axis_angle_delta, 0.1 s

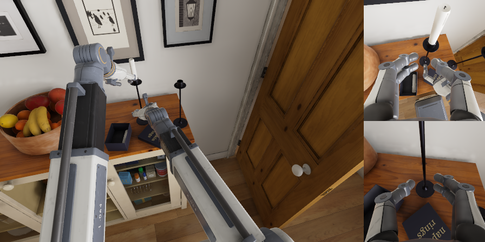R 731 -6 1048, 84 20 -51, 23 -97 1, 38, tips 0 -28 146, 12 27 147, -12 27 146. L 712 47 1228, 63 -21 -75, -27 -96 4, 25, tips 0 22 145, 12 -20 147, -12 -20 146. Camera 40 -20 1648, 68 -17 -71, -24 -97 0

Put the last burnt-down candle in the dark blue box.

right position: 0.0 0.0 0.0; rotation: -0.07 -0.20 0.98 0.1; gripper: 3.8; thumb: 0.0 0.0 0.0; index: 0.0 0.0 0.0; middle: 0.0 0.0 0.0
left position: 0.5 -1.4 3.3; rotation: -0.13 -0.97 0.22 9.2; gripper: 2.5; thumb: 0.0 0.0 0.0; index: 0.0 0.0 0.0; middle: 0.0 0.0 0.0
